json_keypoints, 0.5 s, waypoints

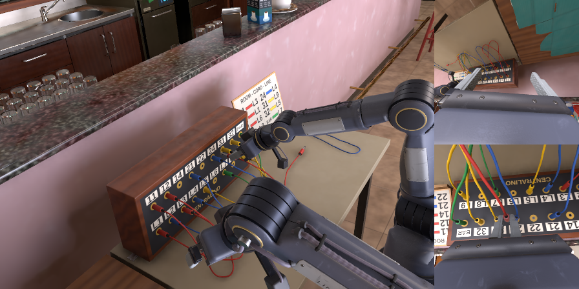R 584 -113 180, 77 0 -64, 0 100 0, 13. L 312 332 326, 53 -28 -80, 47 88 0, 110. Base. Camera 3 719 832, 53 -68 -51, -81 -57 -8
{"right": {"points": [491.7, -113.5, 257.3, 583.7, -129.7, 180.3, 583.7, -97.2, 180.2]}, "left": {"points": [248.0, 365.7, 422.2, 342.0, 389.3, 326.1, 281.4, 274.3, 326.5]}, "base": [0.0, 0.0, 0.000]}

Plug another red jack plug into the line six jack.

{"right": {"points": [492.4, -97.4, 176.5, 584.4, -107.1, 99.4, 584.3, -86.7, 99.4]}, "left": {"points": [248.3, 365.2, 422.2, 342.3, 388.8, 326.1, 281.6, 273.7, 326.6]}}
